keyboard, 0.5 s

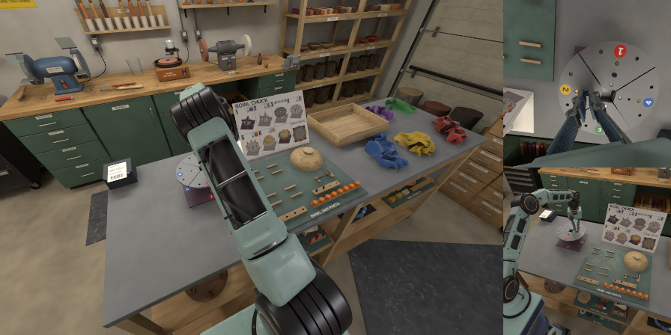R -171 583 670, -1 100 0, -64 -1 -77, 8. Base. Camera 716, 0 68 73, 100 0 0

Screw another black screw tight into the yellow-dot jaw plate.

> s1 e4 z10
